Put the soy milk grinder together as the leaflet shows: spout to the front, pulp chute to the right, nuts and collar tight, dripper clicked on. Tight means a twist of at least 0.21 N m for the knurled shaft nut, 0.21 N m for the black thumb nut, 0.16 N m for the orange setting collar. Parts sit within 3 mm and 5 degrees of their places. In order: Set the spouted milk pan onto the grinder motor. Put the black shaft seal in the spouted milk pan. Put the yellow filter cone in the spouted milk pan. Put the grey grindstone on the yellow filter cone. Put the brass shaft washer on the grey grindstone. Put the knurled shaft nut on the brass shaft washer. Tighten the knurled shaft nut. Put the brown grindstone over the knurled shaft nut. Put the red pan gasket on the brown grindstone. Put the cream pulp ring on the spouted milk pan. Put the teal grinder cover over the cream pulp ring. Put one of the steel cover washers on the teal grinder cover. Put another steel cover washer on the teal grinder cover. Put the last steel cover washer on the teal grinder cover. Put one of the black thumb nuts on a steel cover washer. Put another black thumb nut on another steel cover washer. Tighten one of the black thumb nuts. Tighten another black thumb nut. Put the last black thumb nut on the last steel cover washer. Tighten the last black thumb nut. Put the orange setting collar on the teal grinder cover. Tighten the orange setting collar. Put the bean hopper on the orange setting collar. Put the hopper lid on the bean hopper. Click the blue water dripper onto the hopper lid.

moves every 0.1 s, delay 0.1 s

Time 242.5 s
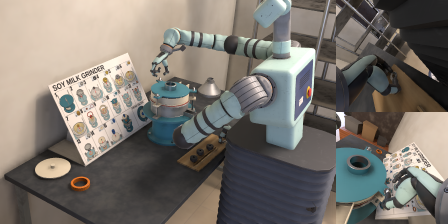C527 R499675683513597480416500446020t514517591i514562592m505536562e585640705 L578740646500600500426500433010t514477591i515447591m505463562e524687568

Lm500500497
Lt500496499i500504499
Lm500500497
hold
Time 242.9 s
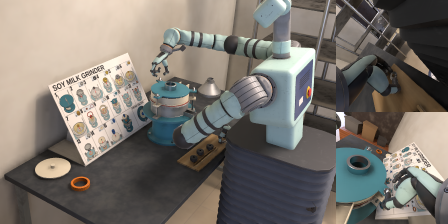C527 R499675683513597480416500446020t514517591i514562592m505536562e585640705 L577740646500600500426500433009t514476590i515446591m505463559e524687568

hold
L501494499
L501491499
L500493499i501505499m500500499
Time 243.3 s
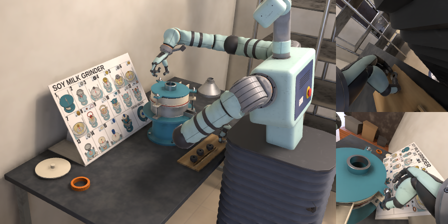C527 R499675683513597480416500446020t514517591i514562592m505536562e585640705 L578738646500600500426500433009t514476590i515447591m505463558e524687569

Lt500496498i501506498
Lt500495498i501507497m500500498
Lt500494498i501508497
Lt500493497m500500498
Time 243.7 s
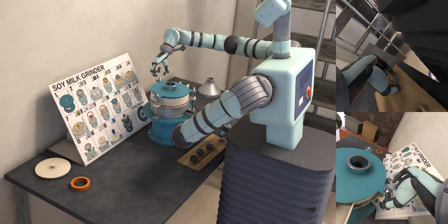C527 R499675683513597480416500446020t514517591i514562592m505536562e585640705 L577737646500600500426500433009t515476591i515447592m505463556e523687569

L501502500t501492497i502509496m500499498
L501505500
L501504499
hold
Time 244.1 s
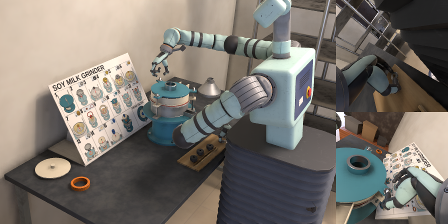C527 R499675683513597480416500446020t514517591i514562592m505536562e585640705 L578739646500600500426500433009t515477591i515448592m505462554e524687569

Lt500492496m500500499
hold
Lt500494498i501507497
Lt500498499i500502499
Lt500501500i500499500m500500501
Lt500502500
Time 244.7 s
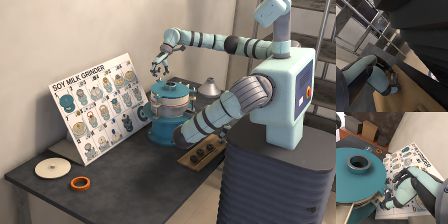C527 R499675683513597480416500446020t514517591i514562592m505536562e585640705 L578739646500600500426500433009t515476591i515447592m505462553e524687569

Lt500503500i500498500
Lt500503500i500497500
Lt499506500i499492500m500500501
Lt499504500i499490500m500501504
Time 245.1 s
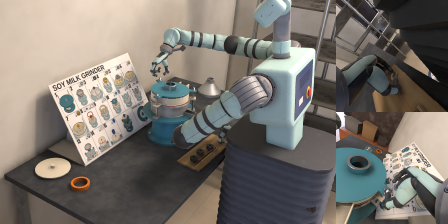C527 R499675683513597480416500446020t514517591i514562592m505536562e585640705 L578739646500600500426500433013t515480591i515445592m505462554e524687568

L500497500t499502500i498491499m500500505
L500490499500499500500m500500505
L500482499500496500500i499500500m500500504
L500482499500488500500i500503500m500501503
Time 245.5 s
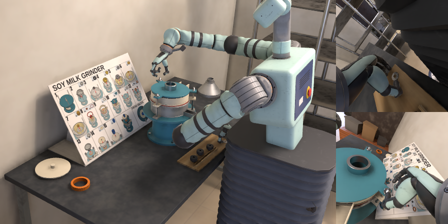C527 R499675683513597480416500446020t514517591i514562592m505536562e585640705 L577737646500600500427500431021t514483591i513435591m505463560e523686568

L501486500500481500500
L501490499501480500500m500500501
L501493499501482500500
L501496500500489500500
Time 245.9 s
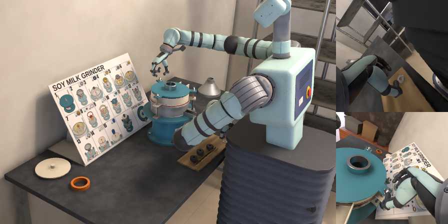C527 R499675683513597480416500446020t514517591i514562592m505536562e585640705 L577731646500600500448500415019t514483591i514438591m505464562e526691564

hold
hold
hold
hold
hold
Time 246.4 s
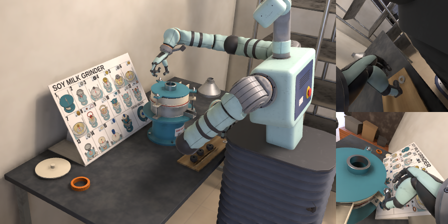C527 R499675683513597480416500446020t514517591i514562592m505536562e585640705 L578731646500600500453500412019t514483591i514438591m505463562e527691564

L501499498
hold
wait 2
L501508499500497500500
L501518499500495500500
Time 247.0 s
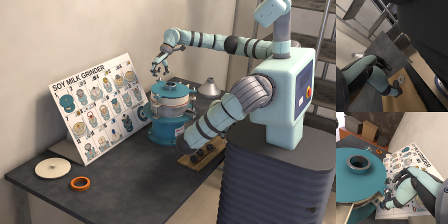C527 R499675683513597480416500446020t514517591i514562592m505536562e585640705 L578732646500600500454500411019t514483591i514438591m505463562e528692563

L501519499
L501514499
L500507499
L500502499
